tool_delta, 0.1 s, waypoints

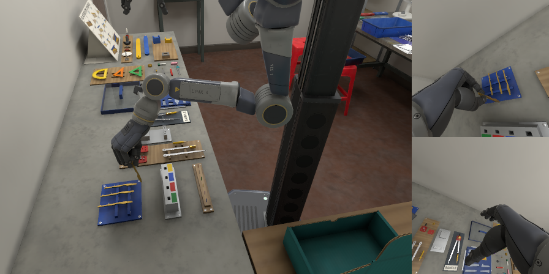R -181 231 907, 0 100 0, -100 0 7, 96, tips 15 -12 123, 21 106 124, 4 106 125, -13 107 122, -28 104 102. L -207 560 590, 10 99 -8, 87 -5 49, 0, tips 15 -39 124, 16 -55 125, 6 -43 71, -10 -41 63, -22 -39 57. Base. Camera 700, 0 62 78, 100 0 0

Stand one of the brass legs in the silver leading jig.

R500500500500500500500 L515521496506498561500t500497499i500503499m500500501r500501501l500500500 B501500500
